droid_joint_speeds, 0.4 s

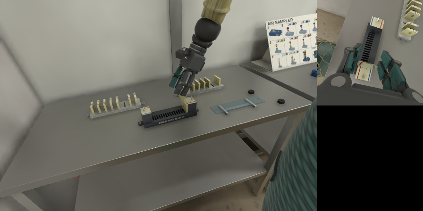R joints 160 1 -11 137 72 -31 48, 561 -210 141, 28 40 -87, 82 -57 0, 51. Torso joints 605. Base. Camera 232 259 457, 57 -59 -57, -76 -64 -10

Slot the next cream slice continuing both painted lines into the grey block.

[-0.11, 0.14, 0.07, 0.02, 0.17, 0.17, -0.23, 0.63, 0.000, 0.000, 0.000, 0.000]
